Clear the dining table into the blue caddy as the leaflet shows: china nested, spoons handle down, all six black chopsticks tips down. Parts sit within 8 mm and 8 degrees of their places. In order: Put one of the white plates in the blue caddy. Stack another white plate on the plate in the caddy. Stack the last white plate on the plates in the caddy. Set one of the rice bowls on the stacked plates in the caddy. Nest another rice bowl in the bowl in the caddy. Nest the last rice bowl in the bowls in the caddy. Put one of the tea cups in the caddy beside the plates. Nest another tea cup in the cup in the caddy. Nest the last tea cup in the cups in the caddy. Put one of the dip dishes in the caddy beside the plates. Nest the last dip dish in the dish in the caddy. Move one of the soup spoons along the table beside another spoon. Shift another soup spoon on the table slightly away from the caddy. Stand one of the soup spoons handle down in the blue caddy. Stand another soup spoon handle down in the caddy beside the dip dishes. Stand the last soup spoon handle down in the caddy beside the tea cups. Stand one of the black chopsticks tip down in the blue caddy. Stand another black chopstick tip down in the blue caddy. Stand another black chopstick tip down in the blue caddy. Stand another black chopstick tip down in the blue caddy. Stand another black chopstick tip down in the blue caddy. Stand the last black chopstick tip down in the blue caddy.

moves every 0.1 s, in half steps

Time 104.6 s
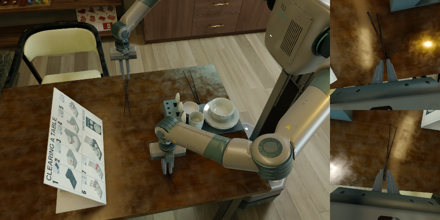C550 R453739506501599488401499486014e515633558 L507745375501600491599500516012e576649340

R493534510
hold
hold
hold
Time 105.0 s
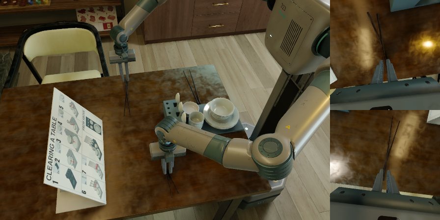C550 R452744508502600491402500482014e515637556 L507745375501600491599500516012e576649340

hold
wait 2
R503496497
hold
hold
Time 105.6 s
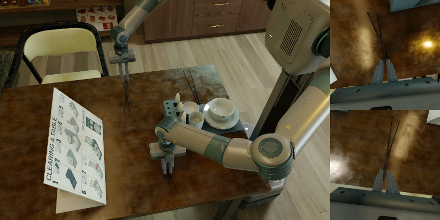C550 R452745508501600491402500482014e515637556 L507745375502600491599500516012e576649340

hold
hold
R502508501
R502522501
R504534501
